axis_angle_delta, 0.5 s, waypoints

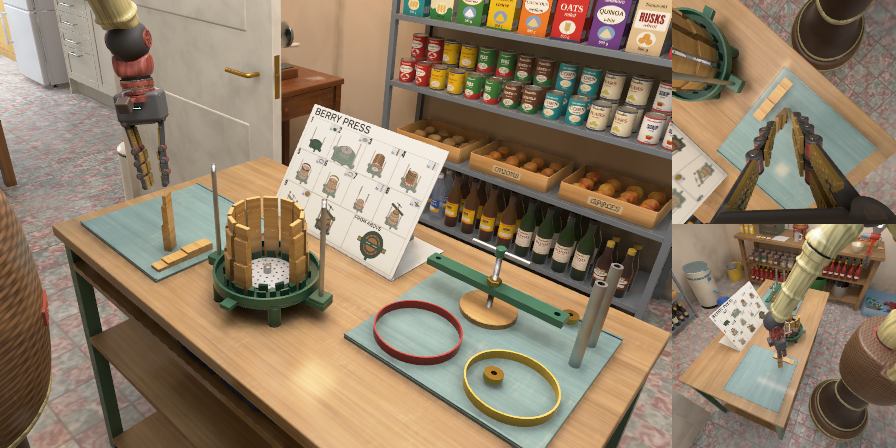R 414 349 186, 5 -16 -99, -91 39 -11, 24. Base. Camera 314 -773 678, 37 79 -48, 91 -40 4

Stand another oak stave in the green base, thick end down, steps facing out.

position: 1.8 -0.8 -0.9; rotation: 0.74 0.16 -0.65 12.9
base: 0.0 0.0 0.0
